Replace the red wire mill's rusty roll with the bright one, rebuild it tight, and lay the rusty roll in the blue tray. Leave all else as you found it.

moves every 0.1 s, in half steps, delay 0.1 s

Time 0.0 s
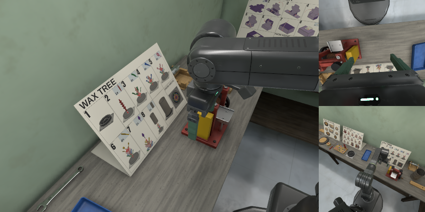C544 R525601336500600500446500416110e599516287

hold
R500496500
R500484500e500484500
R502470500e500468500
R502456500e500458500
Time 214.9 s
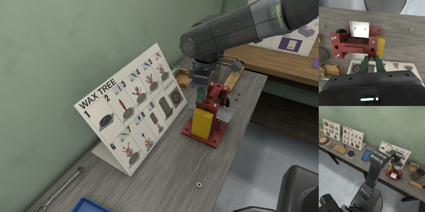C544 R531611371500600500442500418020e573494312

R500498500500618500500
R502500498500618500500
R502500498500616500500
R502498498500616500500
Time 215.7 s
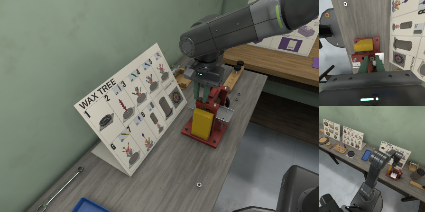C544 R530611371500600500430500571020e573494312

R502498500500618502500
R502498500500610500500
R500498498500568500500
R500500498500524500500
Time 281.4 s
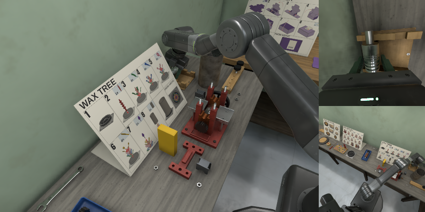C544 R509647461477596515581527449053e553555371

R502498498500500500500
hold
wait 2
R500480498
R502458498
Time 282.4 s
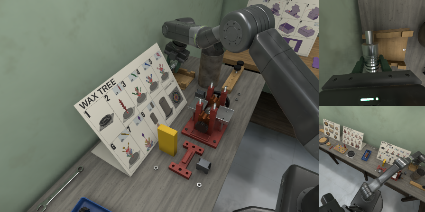C544 R509633460477596514581527449043e555546368

R525382471500500496500
R532396458498500496500
R534414454496500496500
R533432450496500494500
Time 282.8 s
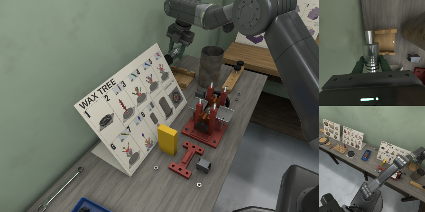C544 R515611454479597512582524448043e560531360

R537442436496500492500
R544444420496500492500
R547450405496500492500
R545460398496500492500
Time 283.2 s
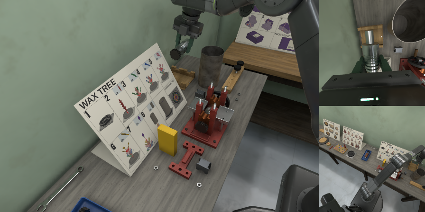C544 R523600440485598509583518447043e566516348

R540472392495500490500
R538480388493500490500
R536488386494500492500
R534494386496498492500
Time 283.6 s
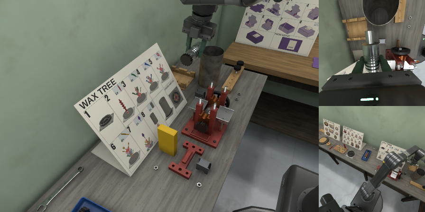C544 R532596417491599505584510446043e572503332

R530500386496498492500
R526504386496500492500
R524508387496500494500
R522514391496500494500
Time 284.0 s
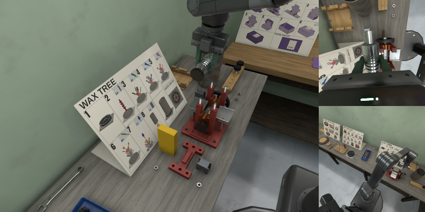C544 R538598394497600503584504447043e578495317

R517520411496500494500
R511528435496500496500
R506542464
R503554484
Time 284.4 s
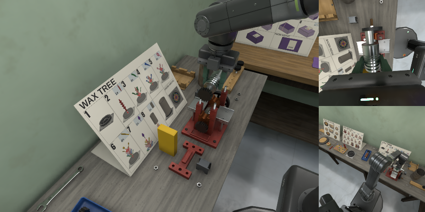C544 R541605377500600500585500447043e579493312

R502552496
R502544498
R502532498
R502522498
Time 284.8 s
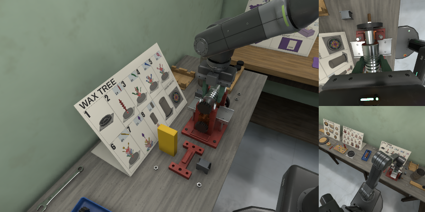C544 R542617376500600500585500447043e574496317

R502508498
hold
hold
hold
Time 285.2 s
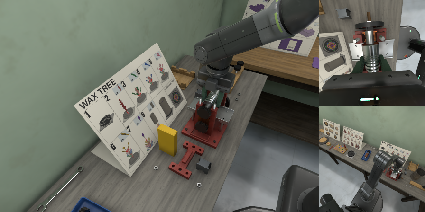C544 R542620376500600500585500447043e573496318

R500494498
R500500498
R500502498
R502502498
R502502498
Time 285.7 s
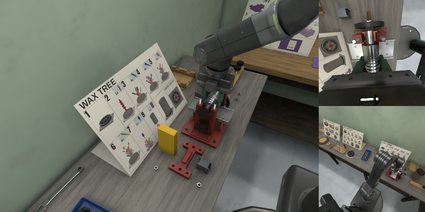C544 R541622376500600500585500447043e572497320

R502504498
R500502498
R500502498
R502502498
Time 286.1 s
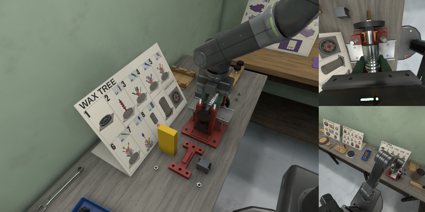C544 R541624376500600500585500447043e571498321

R502504498
R502504498
R500502498
R500502496
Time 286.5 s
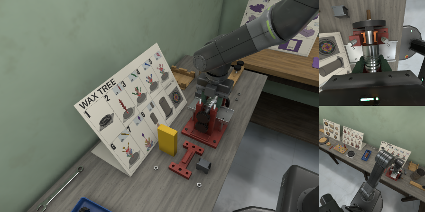C544 R542627376500600500585500447043e570499322

R502502496
R502500498
hold
hold
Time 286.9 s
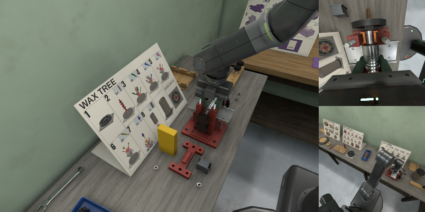C544 R541628376500600500585500447043e569499323

R500492498
hold
hold
R502492498
R502498498500500500514
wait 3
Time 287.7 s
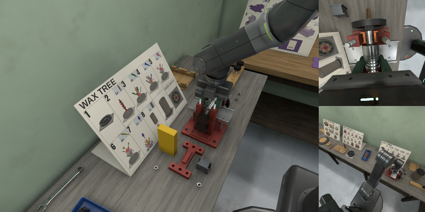C544 R541628376500600500585500447055e569499323

hold
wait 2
R502482498
R502460498502500500482
R502432496502504500500
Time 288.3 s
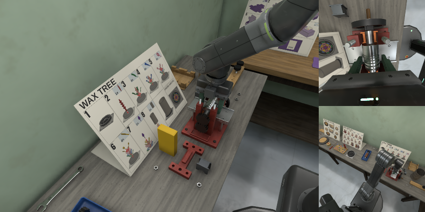C544 R541627376500600499585500447057e570499322

R499412490500508500500
R495412474500522500500
R492430456500540500500
R487458437500558500500
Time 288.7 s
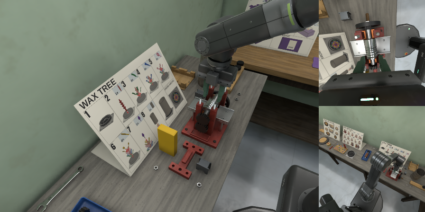C544 R541609372500600501577501437039e580492309

R482486423498572500500
R479514409498586500500
R477536403500594500500
R477552403500592500500
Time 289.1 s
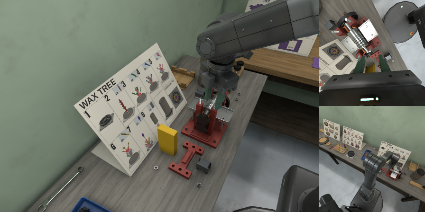C544 R537607358500600500540500408039e583490302

R479564409498586500500
R482576419498580500500
R484582429500572502500
R487580443500556502500
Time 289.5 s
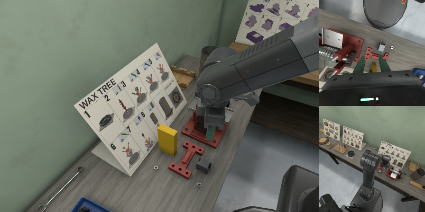C544 R533620339501600500477501403039e576491299

R492574460498538502500
R495558478498522500500
R499542490500510500500
R500520496500504502500
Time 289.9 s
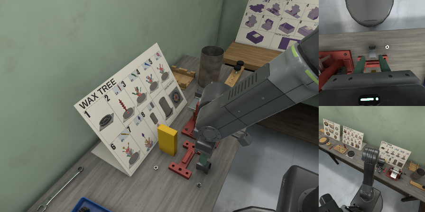C544 R531636330501600500448500415039e563496300

R502506498
hold
hold
hold
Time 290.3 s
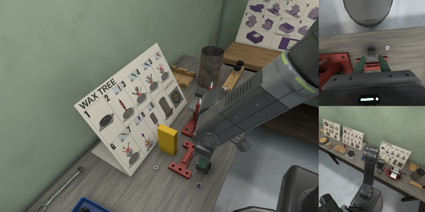C544 R531639329500600500446500416039e560497301

hold
hold
R500500502
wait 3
R502516498
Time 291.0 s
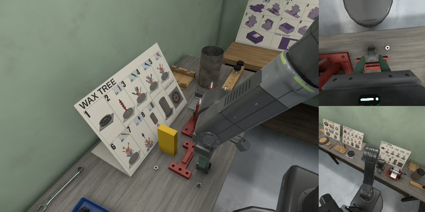C544 R530639329500600500446500416039e560497301

R502532498
R500538500
R500532500
R502518500
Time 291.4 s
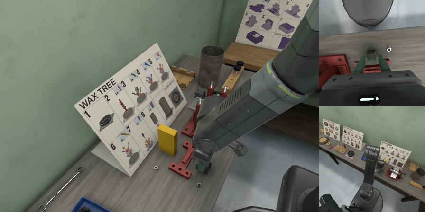C544 R530646329500600500446500416039e553501304

hold
hold
R502498500500498500475
hold
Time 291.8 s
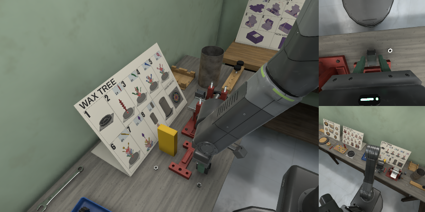C544 R531647329500600500447500415039e552502304

R500500500500500500500
hold
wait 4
R502482500
R502460504
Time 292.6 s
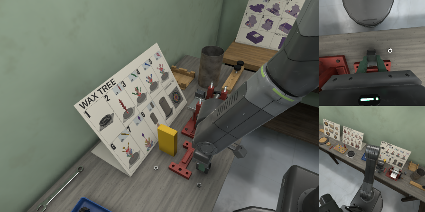C544 R530647329500600500447500415026e553501304

R505434516
R505414528
R506404540
R509404550
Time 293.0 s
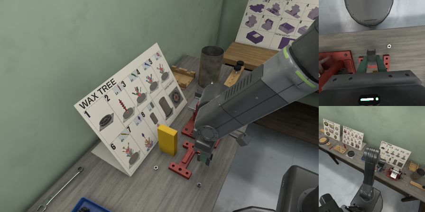C544 R531632334500600500447500415026e569493300

R511408560
R512412567
R512418571
R512424575
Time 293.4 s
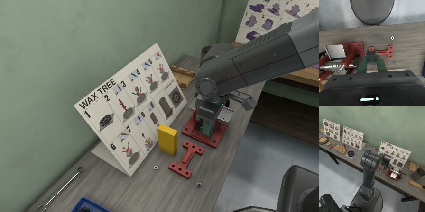C544 R533612347500600500447500415026e582490300

R512432577
R512446575
R509472562
R506496544
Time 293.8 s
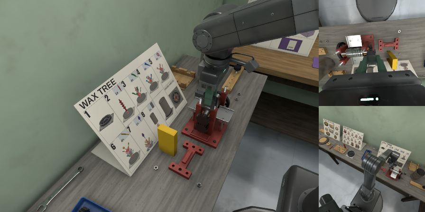C544 R536599363500600500447500415026e583490303

R503518524
R502532508
R500534500
R502528498
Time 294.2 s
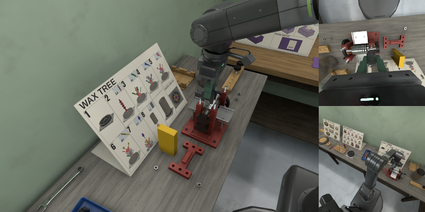C544 R536604368500600500447500415026e580491307

R502514498
hold
hold
hold
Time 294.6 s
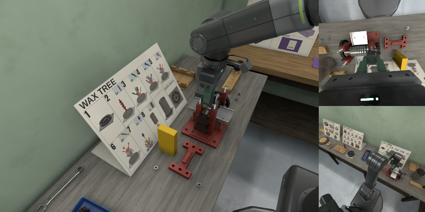C544 R536607368500600500447500415026e579492308

hold
R500500498
R500506498
R500508498500502500500
R500510498
R502510498
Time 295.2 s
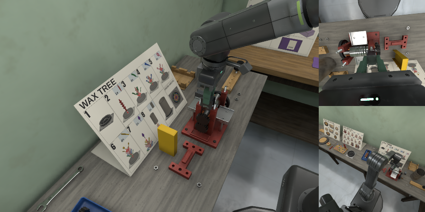C544 R536609368500600500446500416026e578492309

R502510498
R502508498
R500508498
R500508498
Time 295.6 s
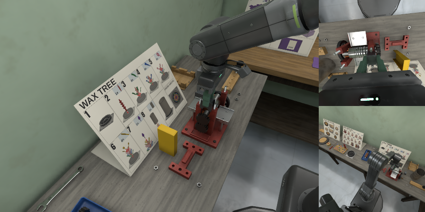C544 R536612367500600500446500416026e576493310

R500508500
R502508500
R502510498
R500510498
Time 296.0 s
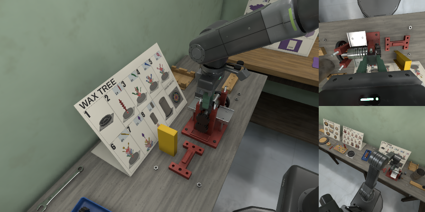C544 R536614367500600500446500416026e575494311

R500510498
R502508500
R502508500
R502508498
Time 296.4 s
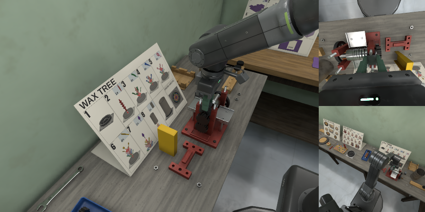C544 R536616367500600500446500416026e574494312

R500510498
R500510498
R502510498
R502506500
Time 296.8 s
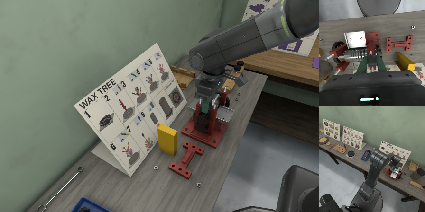C544 R536619367500600500446500416026e573495313

hold
hold
R500502498500500500514
hold
hold
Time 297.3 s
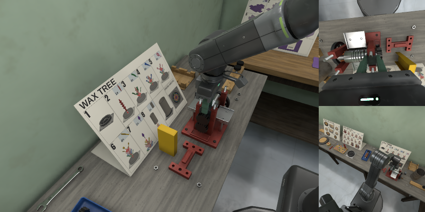C544 R536620367500600500446500416026e572495313

hold
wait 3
R502498500
hold
hold
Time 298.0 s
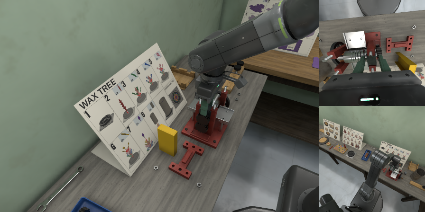C544 R536620367500600500446500416040e572495314

hold
R500480498
R500462500
R502448508
R505444524
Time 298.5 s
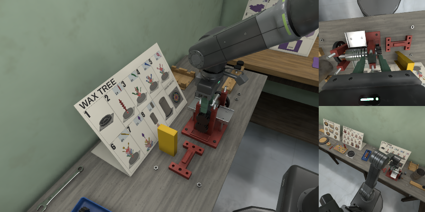C544 R536615368500600500446500416040e576493311

R507448552
R508460578
R509480596
R511498604
